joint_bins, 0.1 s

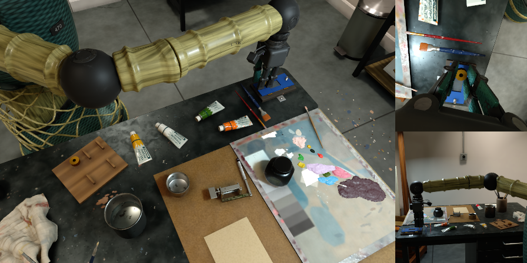R joints 98 10 82 68 -80 -87 -164, 873 108 761, -1 0 -100, -65 76 1, 22. Torso joints 395. Base. Camera 930 -573 1430, -21 52 -83, 92 39 1

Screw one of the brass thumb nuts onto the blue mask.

128 128 128 127 128 128 127 29 128 128 128 128
